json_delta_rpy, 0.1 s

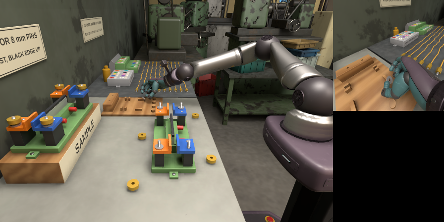R 590 -399 33, 64 29 -71, 48 -87 8, 20, tips 17 23 106, 17 72 108, 6 44 74, -9 40 66, -21 39 60. Base. Camera 502 531 408, -3 -90 -44, -100 2 1

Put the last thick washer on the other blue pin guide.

{"arm": {"position": {"x": 0.0, "y": 0.3, "z": -5.2}}}
